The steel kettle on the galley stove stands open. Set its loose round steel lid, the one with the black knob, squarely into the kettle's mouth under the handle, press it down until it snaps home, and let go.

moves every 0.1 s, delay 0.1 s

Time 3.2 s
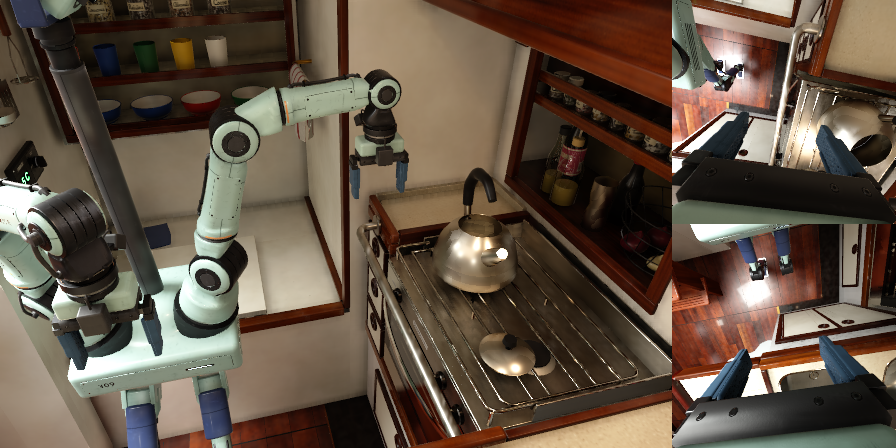C534 R415640368500600500597500524094e355602408 L515640484500600500597500524094e444595465

hold
L503502496500503498500
L508505490501508495500
L515509480502516490500
L522513470504523486500
L528517460506530482500
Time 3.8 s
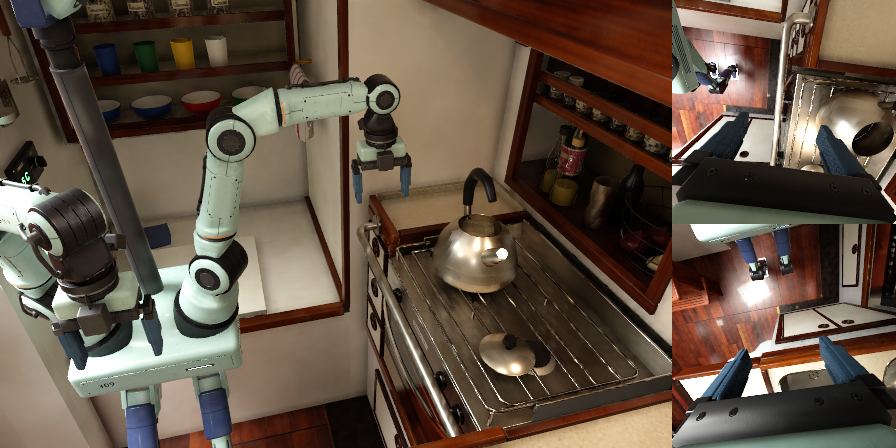C534 R415640368500600500597500524094e355602408 L518641480506600501599494514094e442595466

L532519452509535479500
L535520447512537478500
L537520443514538477500
L538521442517537477500
L539521440520536477500
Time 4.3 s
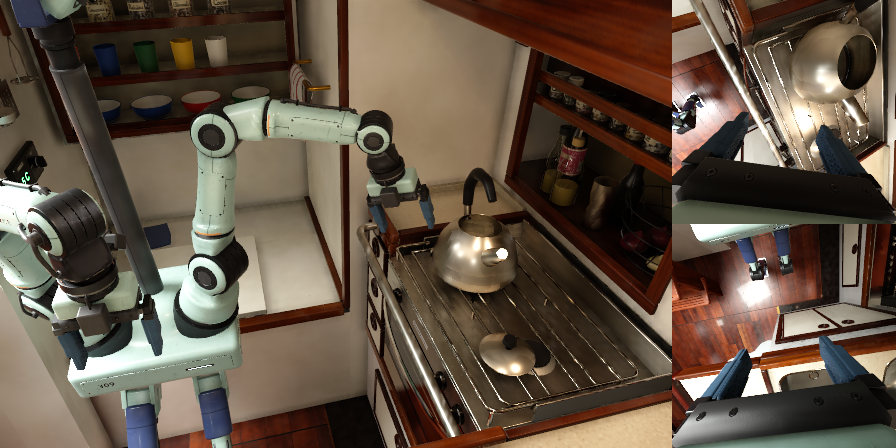C534 R415640368500600500597500524094e355602407 L532649461536593505588468464094e437594468

L539521440522535478500
L539521440524533478500
L539522441525531479500
L539524442527529480500
L540526444527526481500
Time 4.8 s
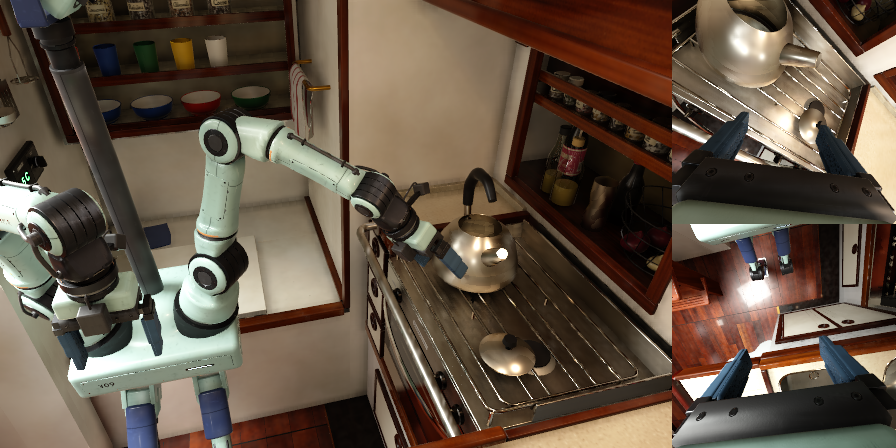C534 R415640368500600500597500524094e355602407 L548658437565575509549468419094e442595463

L541528446528524482500
L539527451525520484500
L535524458521516486500
L527518469515511489500
L520513480510506492500
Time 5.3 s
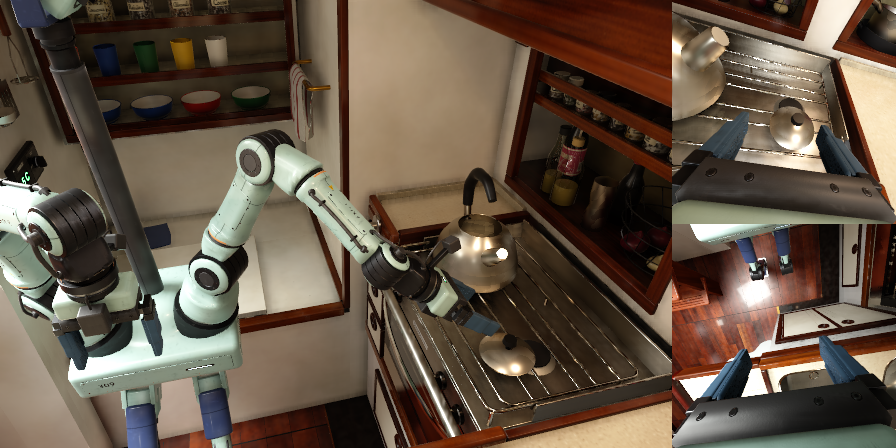C534 R415640368500600500597500524094e355602408 L563668417582556510517493402094e461602454

L513508489506503495500
L507505494
L504503497
hold
hold
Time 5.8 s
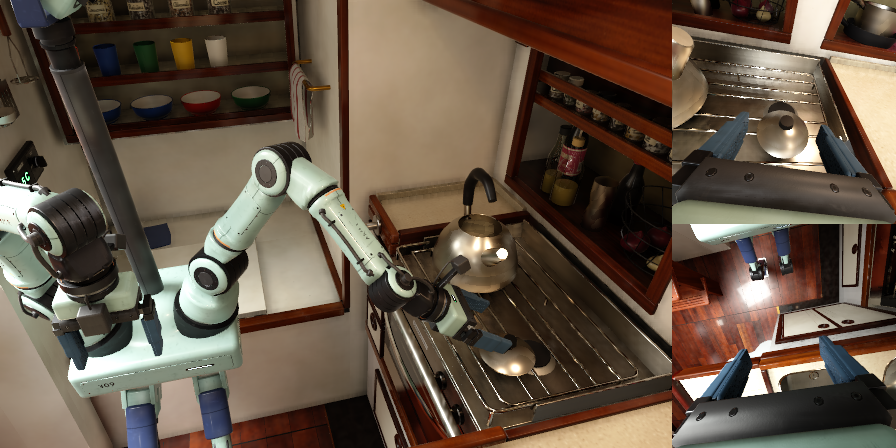C534 R415640368500600500597500524094e355602407 L567671413586550511513500401094e468606451

hold
L505503499500500500486
L511507497501500500461
L518513497
L522518497501500500481
L522520500
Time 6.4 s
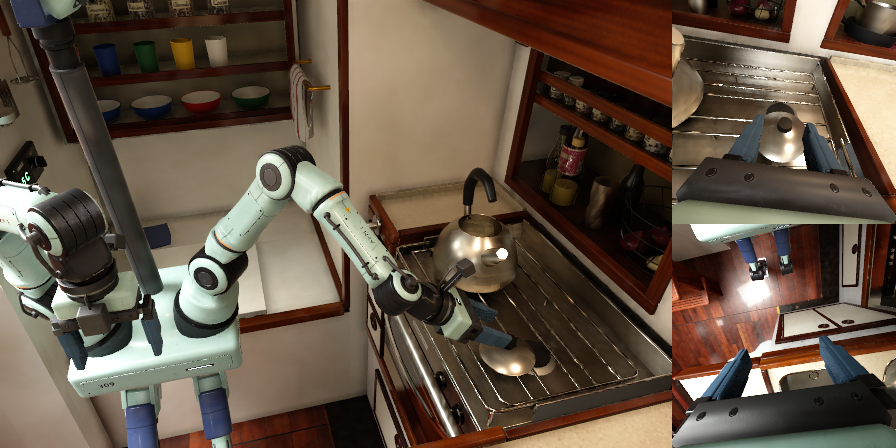C534 R415640368500600500597500524094e355602408 L570673412586550511513500401055e471608449

L520519501e520516498
L516515502
L512512501
L508507501
L505505500
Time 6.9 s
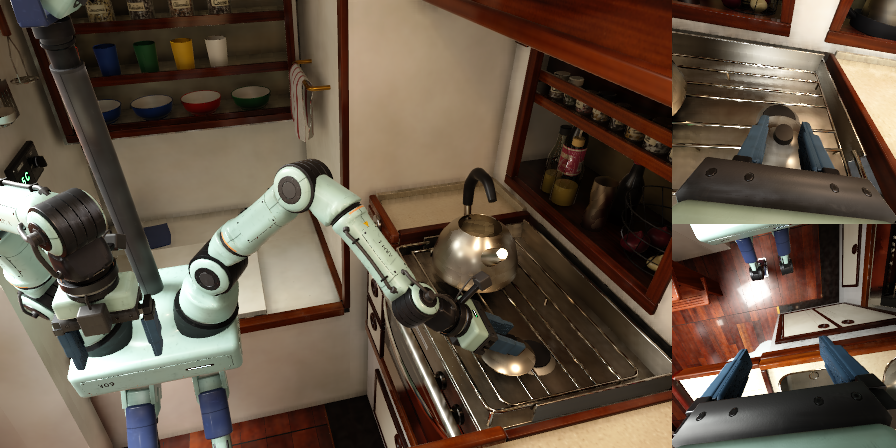C534 R415640368500600500597500524094e355602407 L578680412586550511513501401042e478614448

hold
hold
hold
L500500500500500500460
L500500500500500500460
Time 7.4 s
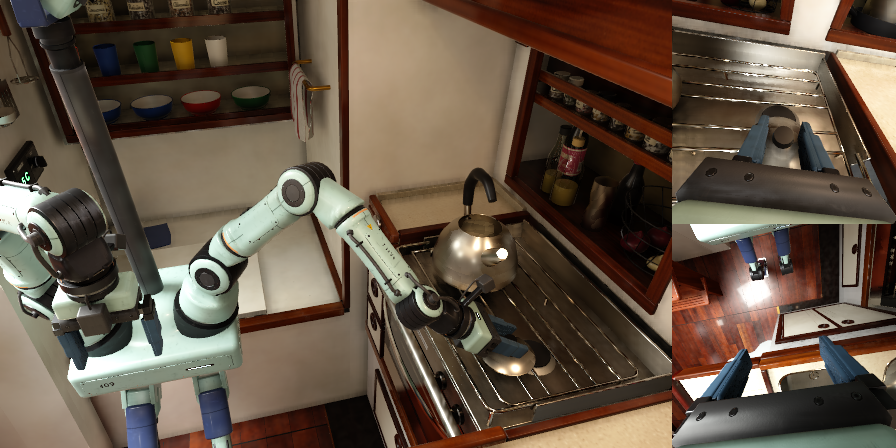C534 R415640368500600500597500524094e355602407 L579682412586550511513501401042e479616448

L500500500500500500472
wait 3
L498493500
L496484502
L492472505
L488464511
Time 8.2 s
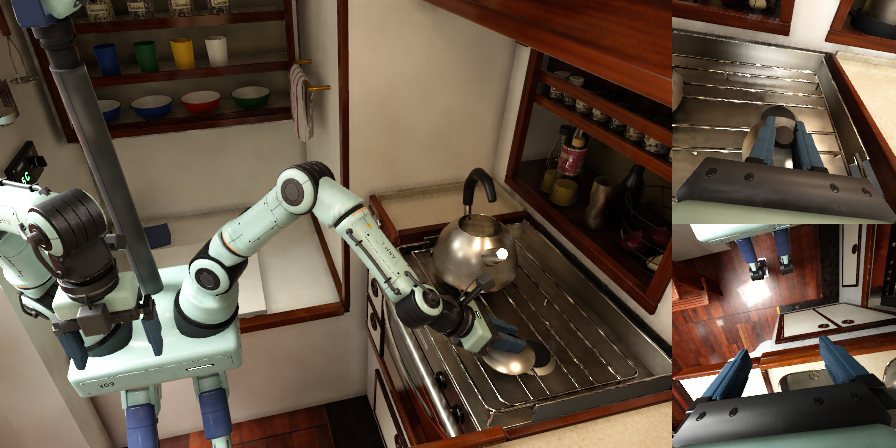C534 R415640368500600500597500524094e355602407 L579680412586550511513501401026e478615448

L482458520
L476456530
L472457539499500500500
L469461545
L469467550
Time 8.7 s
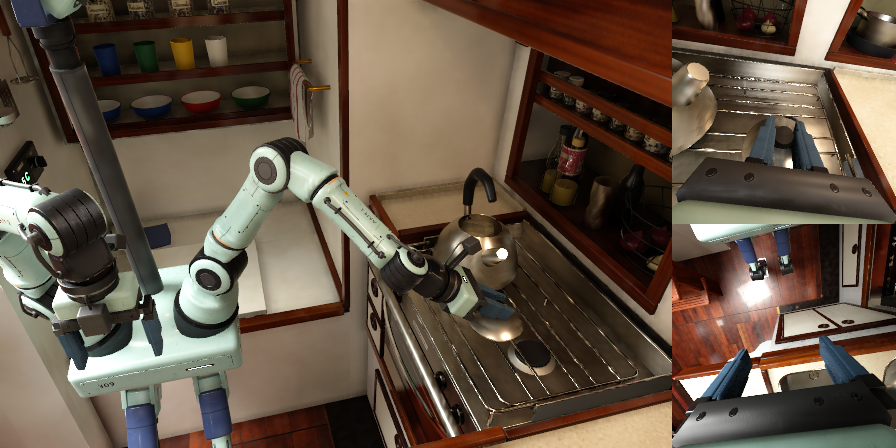C534 R415640368500600500597500524094e355602407 L572664421586550511512500401026e465604453

L470472553
L471476556
L473479558
L474482560
L477485562
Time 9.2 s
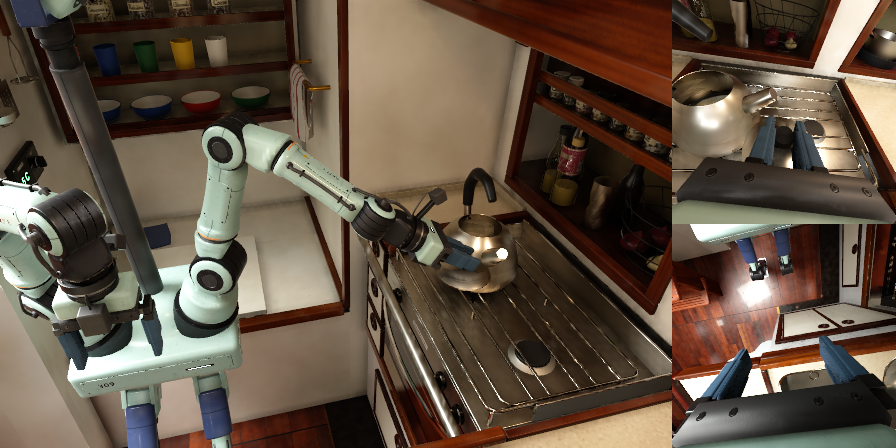C534 R415640368500600500597500524094e355602407 L559652442586550510512500401026e443595459

L480488563
L484491563
L489494556
L493497547
L497499533
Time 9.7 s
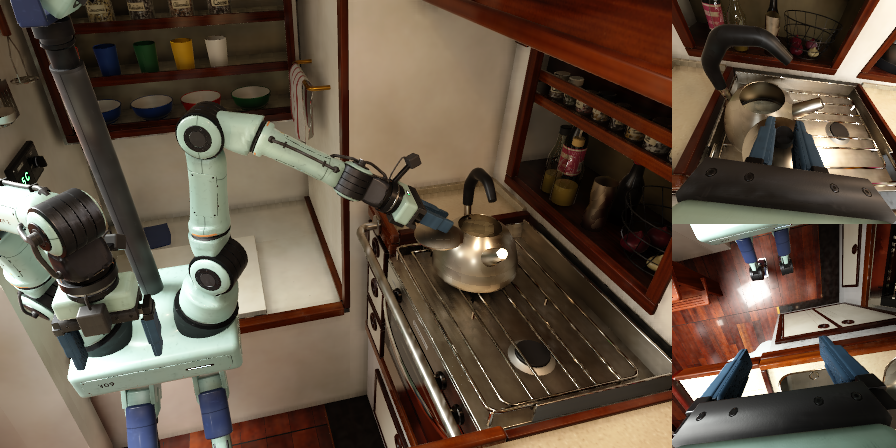C534 R415640368500600500597500524094e355602407 L551647467586550511512500401026e430593466

L499499521
L500500511
L500499506
hold
hold
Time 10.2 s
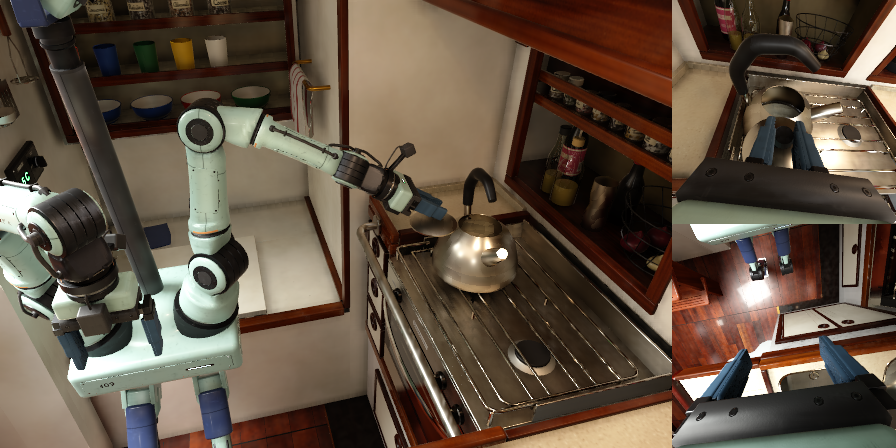C534 R415640368500600500597500524094e355602407 L550647477586550511512500401026e429593472

hold
L500500500
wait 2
L508500501
L518500502
L532499504
L542499505
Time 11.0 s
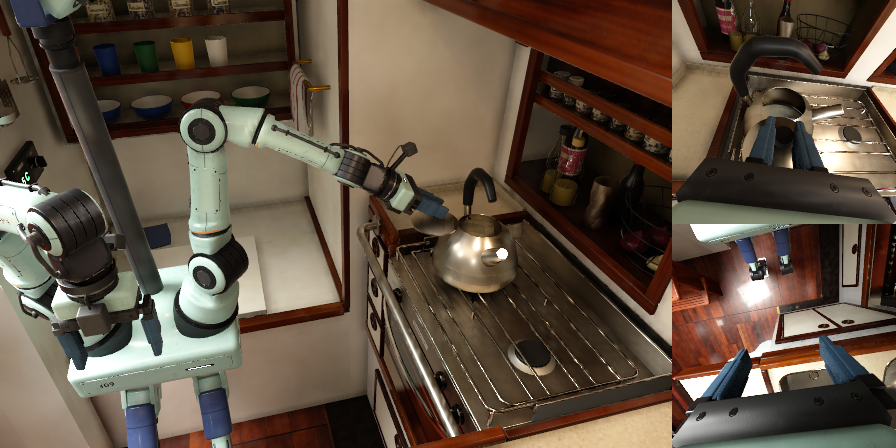C534 R415640368500600500597500524094e355602407 L552647477586550511513500401026e431593473

L549499506
L550500506
L546502506
L539504504
L528506503
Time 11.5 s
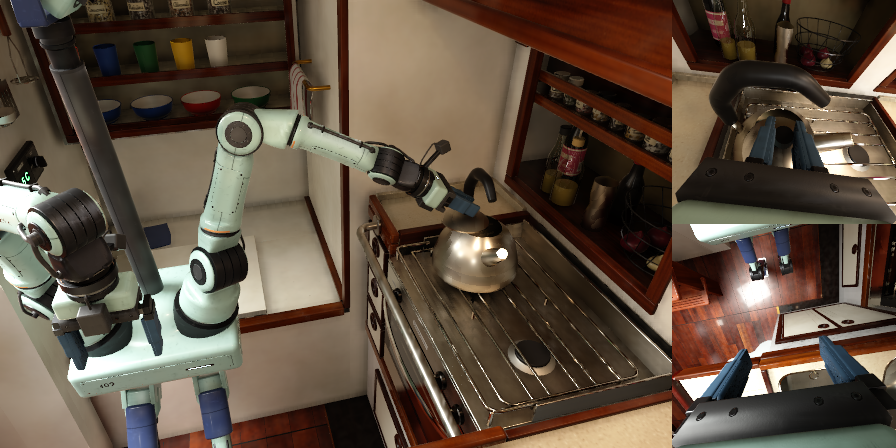C534 R415640368500600500597500524094e355602407 L570647480586551511513500401026e448597475

L518507502
L509508502500500499500
L503507501
hold
hold
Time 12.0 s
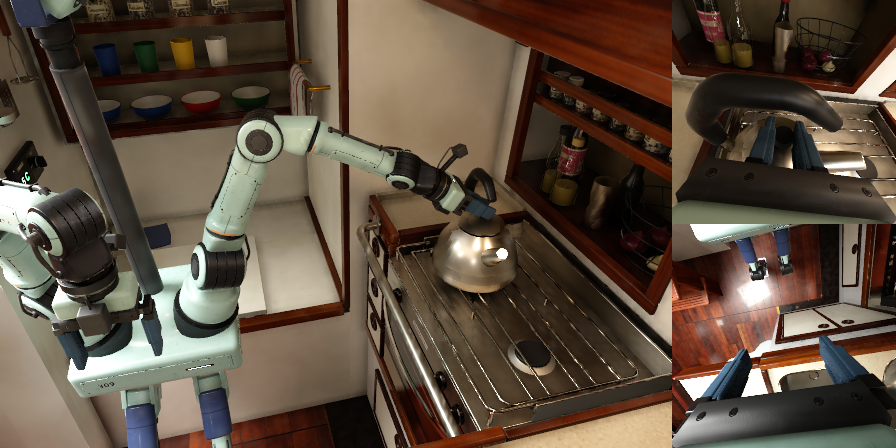C534 R415640368500600500597500524094e355602407 L578650480586550510512500401026e456599473

hold
L500501500
L500503500
L500505500
L500507500
L500509500
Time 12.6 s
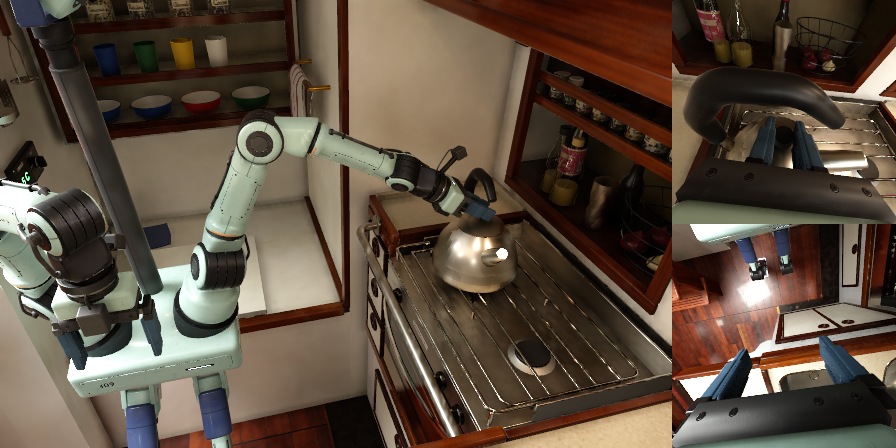C534 R415640368500600500597500524094e355602407 L578651480586549511512500401026e456599472

L500511500
L500513500
L500515501
L501501501500500501500
L501502501
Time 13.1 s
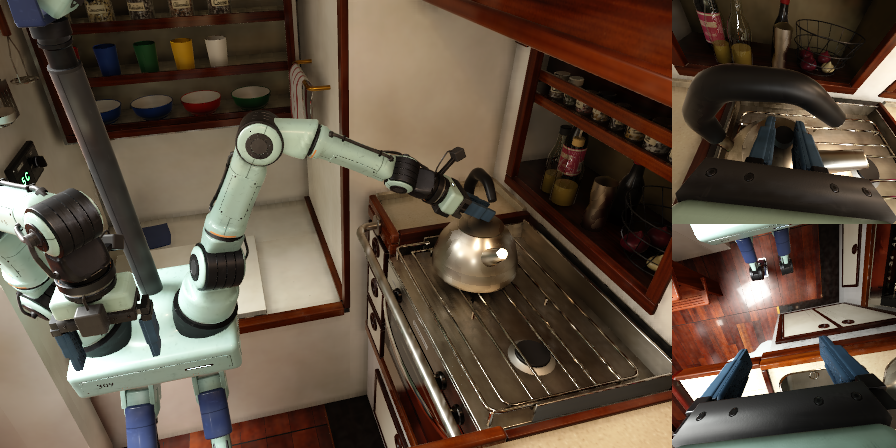C534 R414640368500600500597500524094e355602407 L578651480587548510512500401026e457599470

hold
hold
hold
hold
L499502500499500502520
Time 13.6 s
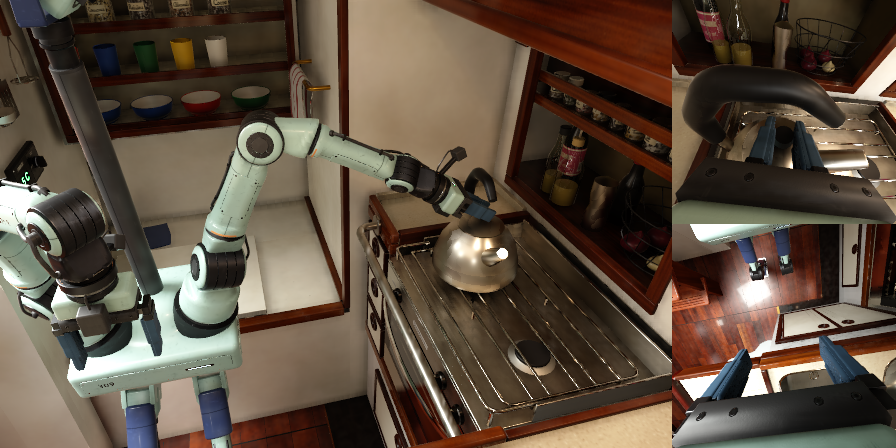C534 R415640368500600500597500524094e355602407 L578651480587549510512500401026e456599471

hold
hold
hold
L498499500500500500505
L493497499
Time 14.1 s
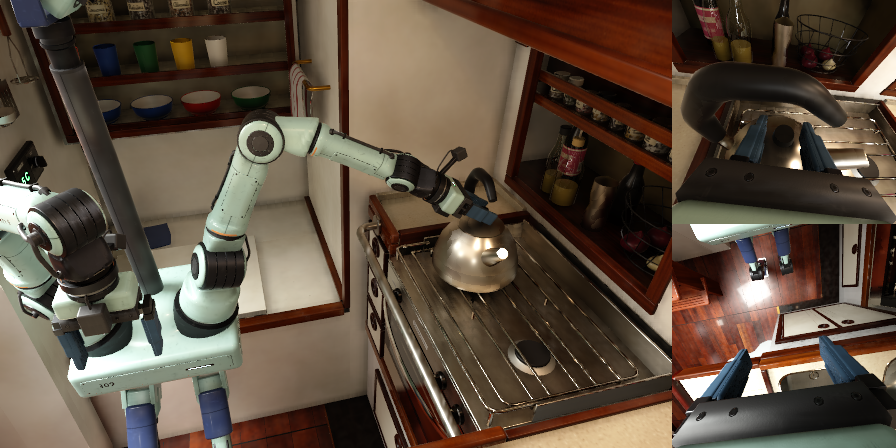C534 R415640368500600500597500524094e355602407 L578651480586550510512499401051e456599472

L484495499500500500516
L471489497
L459483496500500500523
L448476494
L443473493501500500504
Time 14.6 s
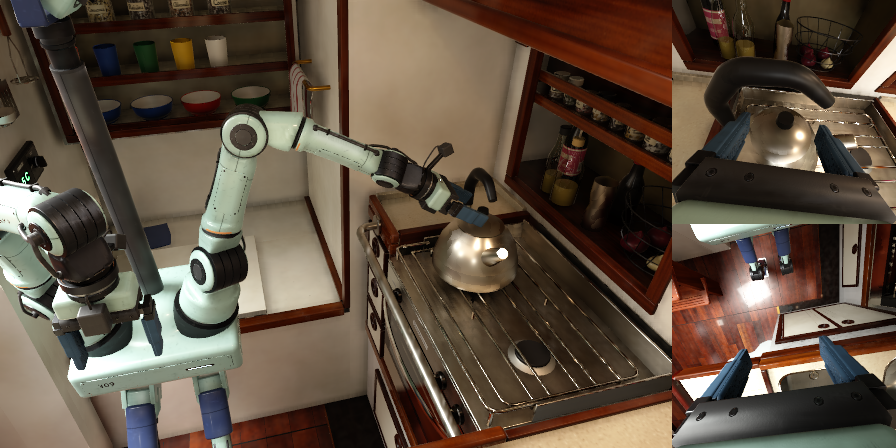C534 R415640368500600500597500524094e355602407 L568648480586550510512499401090e448597473

L446474493
L454477494
L466483495
L478488497
L488494498
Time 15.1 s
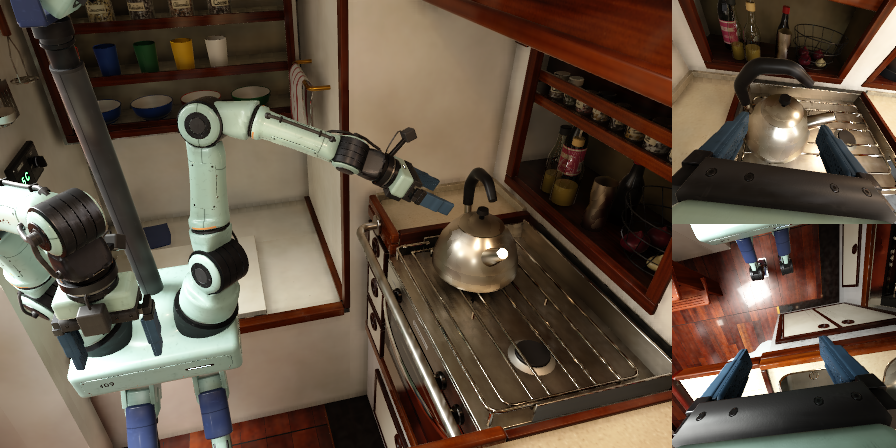C534 R415640368500600500597500524094e355602407 L549638477586550511512500401094e427594480

hold
hold
hold
hold
hold
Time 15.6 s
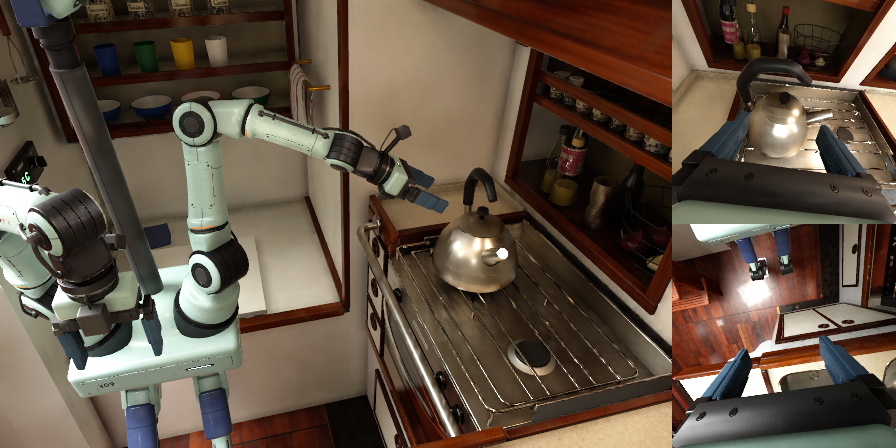C534 R415640368500600500597500524094e355602407 L547637477586550511512500401094e424595481

hold
hold
hold
hold
hold
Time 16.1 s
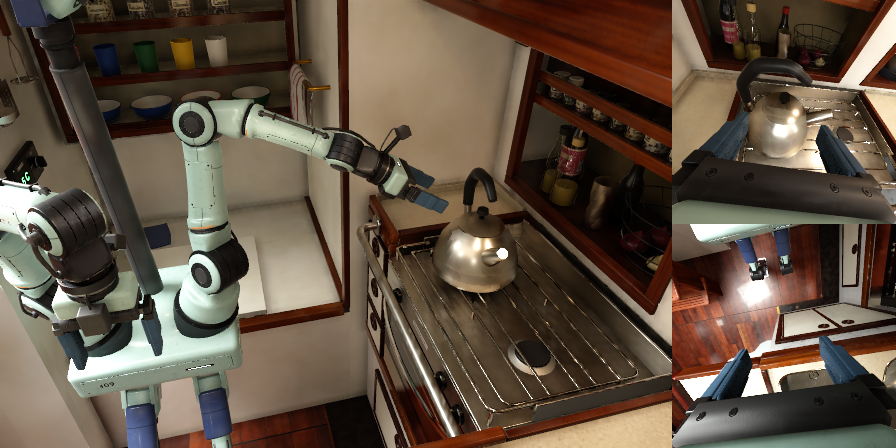C534 R415640368500600500597500524094e355602407 L547637477586550511512500401094e424595481

done
